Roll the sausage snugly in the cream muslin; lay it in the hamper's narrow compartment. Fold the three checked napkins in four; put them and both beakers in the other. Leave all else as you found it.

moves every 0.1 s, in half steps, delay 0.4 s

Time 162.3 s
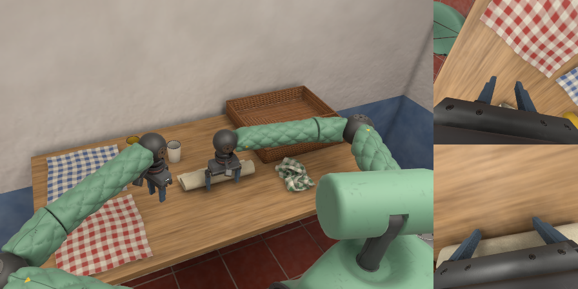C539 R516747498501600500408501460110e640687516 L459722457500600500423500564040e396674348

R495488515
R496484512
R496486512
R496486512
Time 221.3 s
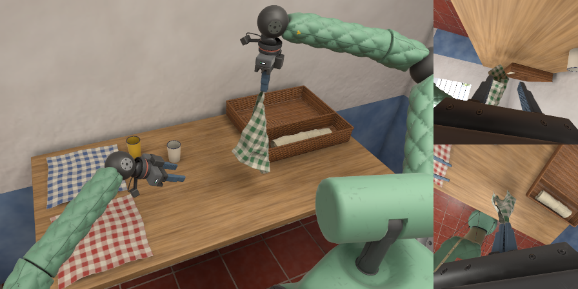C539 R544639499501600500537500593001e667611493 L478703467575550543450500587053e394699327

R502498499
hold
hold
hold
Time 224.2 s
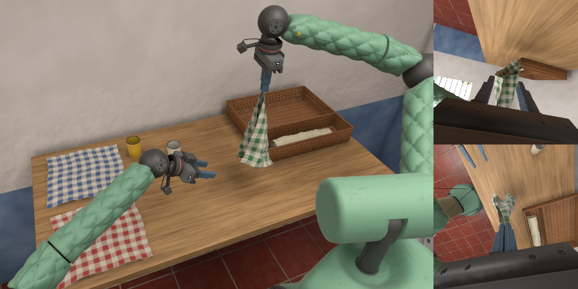C539 R544639500500600500462500592001e666618498 L505699468576548544450500587044e396698342

R501498497500474500500 L526492500e505504522
R501498497500476500500 L526494500500500500497e505506524
R502498499500478500500 L526494500e503502523
R504498498500480500500 L528494499e502500521
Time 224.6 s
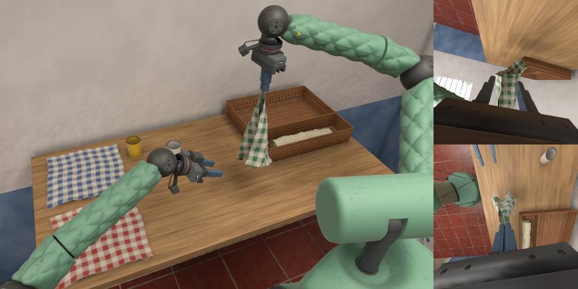C539 R544639500501600500442500582001e665620499 L511698469576548544450500587044e396696345

R504498498500482500500 L527494498501500497495e507504523
R501496497501484502500e494496500 L528492499
R501498497501486502500 L526494500
R503496497500490500500e494498500 L526492500
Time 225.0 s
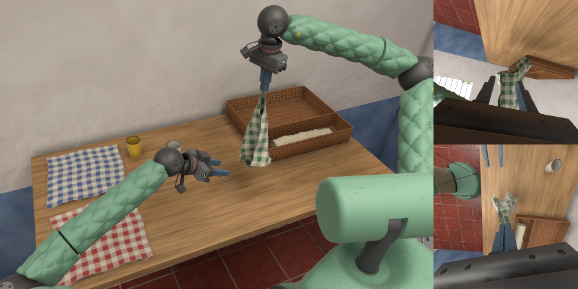C539 R544640500501600500429501571001e664622500 L516697469576548544450500587044e397696349

R501498497500492500500e490500502 L525492498
R501496497500492500500 L525494498
R501498497500494500500 L522494500
R501498497500496500500 L517494499
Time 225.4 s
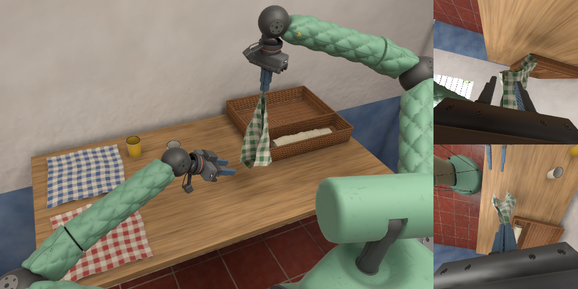C539 R544639500500600500423500563001e665620499 L521696469577547544450500587039e398695353

R501498497500496500500 L513496499
L507496497
hold
L501498497
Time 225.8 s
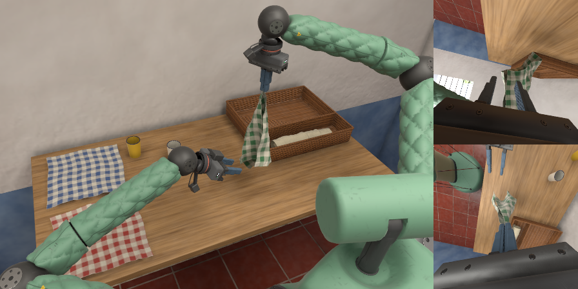C539 R544639500500600500420500560001e665620499 L526695469577547544450500587039e398694356

hold
hold
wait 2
R499496498 L501498497
hold
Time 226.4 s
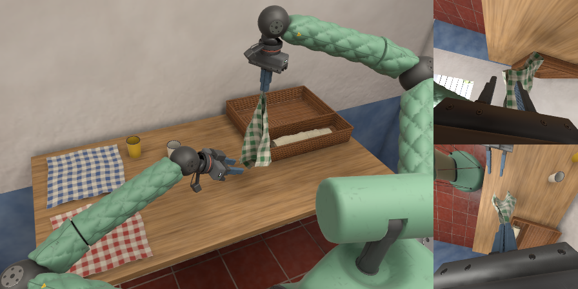C539 R544639499500600500419500559001e665621499 L526695469577547544450500587039e399694357

hold
hold
hold
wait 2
L510504503503500497497
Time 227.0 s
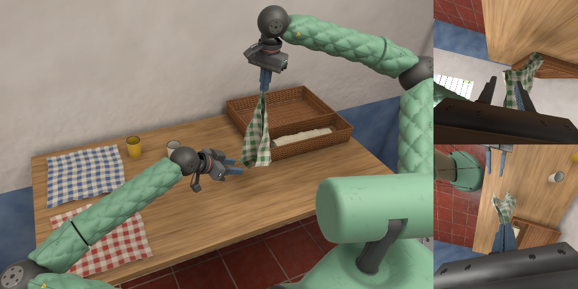C539 R544639500500600500419500559001e665620499 L526695469577547544450500587039e398694357

L518510508504500494500
L529516512506500489500
L537516515508500488500e512538523
L542516517509500485500e517538530
L543512519509500485500
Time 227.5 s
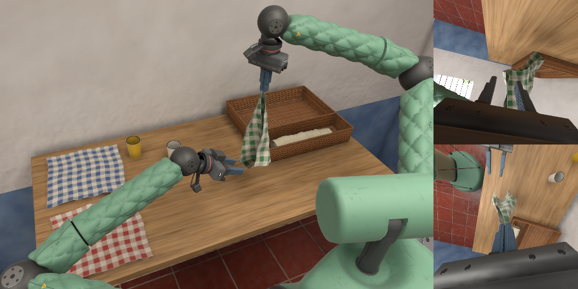C539 R544639499500600500419500559001e665620499 L528696470577545544450500587038e399696358

L541510520506500489500
L541508522504500494497
L539504521503500497500
L533502517503500497500
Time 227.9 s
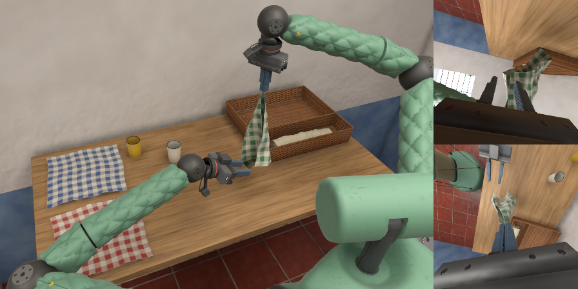C539 R544639500500600500419500559001e665620499 L535700474581535547450500587036e402703363

L527500513503500497500
L521498509503500497500
L512498504
hold
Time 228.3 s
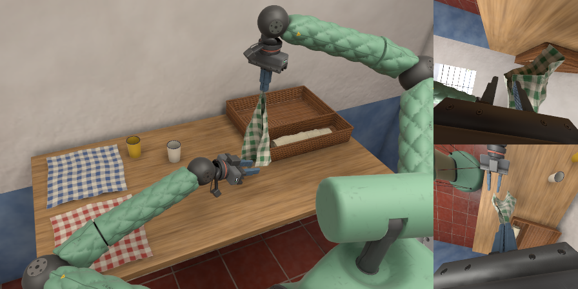C539 R544639500500600500419500559001e665620499 L543702478583530547451500587033e406707371

hold
hold
hold
L501500497500500500489
